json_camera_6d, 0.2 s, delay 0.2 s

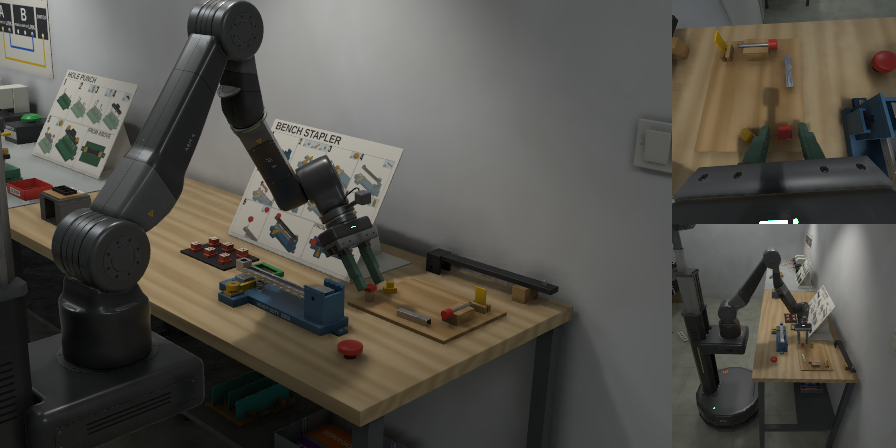R 64 110 1690, 42 90 -12, -66 22 -71, 40. Base. Camera 668, 2 -95 -30
{"arm": {"position": [0.064, 0.110, 1.690], "rotation": [0.615, -0.384, -0.689, -0.665, 0.217, -0.715], "gripper": 0.040}, "base": [0.000, 0.000, 0.000]}

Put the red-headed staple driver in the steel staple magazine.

{"arm": {"position": [0.065, 0.115, 1.691], "rotation": [0.614, -0.385, -0.689, -0.665, 0.218, -0.715], "gripper": 0.012}, "base": [0.000, 0.000, 0.000]}
